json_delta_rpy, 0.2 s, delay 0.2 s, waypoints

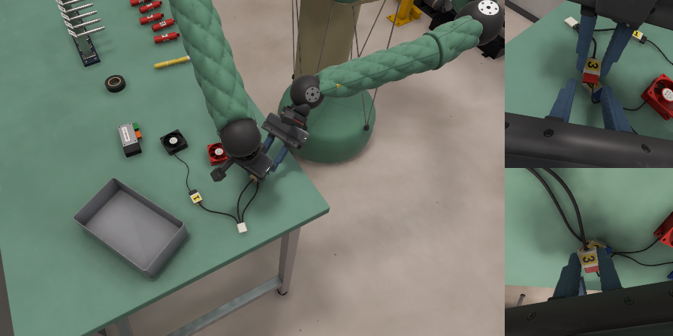R 718 -639 898, -11 18 -98, -85 -53 -1, 23. L 694 -600 898, 42 -67 -62, -85 -53 0, 34. Camera 1213 -788 1720, -53 15 -84, 32 95 -3

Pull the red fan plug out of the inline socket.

{"right": {"position": {"x": -0.1, "y": -0.1, "z": 0.1}, "grip": 0.00}, "left": {"position": {"x": 6.9, "y": -10.8, "z": -8.4}, "rotation": {"roll": 0.0, "pitch": -0.1, "yaw": 0.0}}}
